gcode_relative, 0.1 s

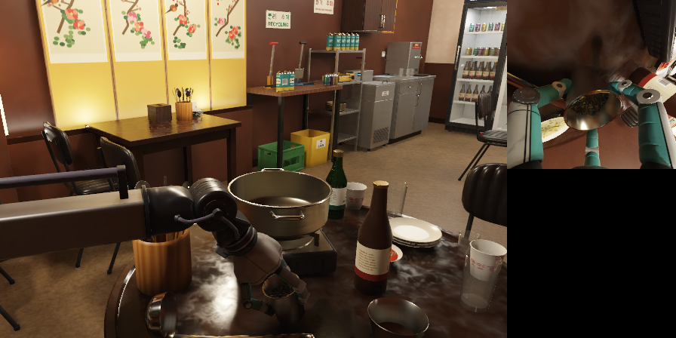R 420 827 67, 23 51 -83, 34 76 56, 54, tips 0 -40 146, 28 18 145, -28 17 145. Camera 821 360 513, -69 66 -31, 69 73 0

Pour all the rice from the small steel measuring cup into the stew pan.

G91 G1 X-0.7 Y-0.7 Z10.2 A-0.2 B0.1 C0.0 S39.3
